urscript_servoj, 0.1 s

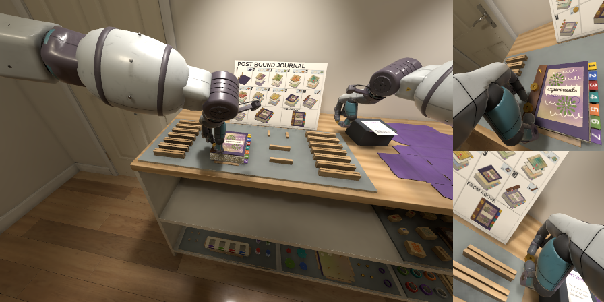R joints 135 47 -100 76 -105 53 -146, 980 -337 72, 5 0 -100, 100 3 5, 4, tips 24 39 133, 27 73 136, 9 55 82. L joints 150 39 -116 117 67 -87 115, 740 150 57, 0 0 -100, -80 -60 -1, 16, tips 24 -32 134, 26 -83 135, 9 -54 93. Torso joints 271. Base. Camera 265 16 413, 78 15 -61, 18 -98 0
servoj([2.3497, 0.8279, -1.7388, 1.3347, -1.8376, 0.9221, -2.5399]) # right
rq_move(246) # right
set_thumb([0.024, 0.039, 0.133]) # right
set_index([0.027, 0.073, 0.136]) # right
set_middle([0.009, 0.055, 0.082]) # right
servoj([2.6239, 0.6804, -2.0255, 2.0342, 1.1725, -1.5213, 2.0071]) # left
rq_move(221) # left
set_thumb([0.024, -0.032, 0.134]) # left
set_index([0.026, -0.083, 0.135]) # left
set_middle([0.009, -0.054, 0.093]) # left
set_torso([0.271])
set_base([0.000, 0.000, 0.0000])

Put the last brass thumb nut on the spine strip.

servoj([2.3978, 0.8007, -1.7613, 1.4083, -1.8808, 0.9880, -2.4000]) # right
rq_move(255) # right
set_thumb([0.025, 0.046, 0.130]) # right
set_index([0.028, 0.066, 0.133]) # right
set_middle([0.009, 0.054, 0.080]) # right
servoj([2.6322, 0.6882, -2.0202, 2.0362, 1.1749, -1.5169, 1.9865]) # left
set_thumb([0.024, -0.033, 0.134]) # left
set_index([0.026, -0.083, 0.136]) # left
set_torso([0.269])
set_base([0.000, 0.000, 0.0002])
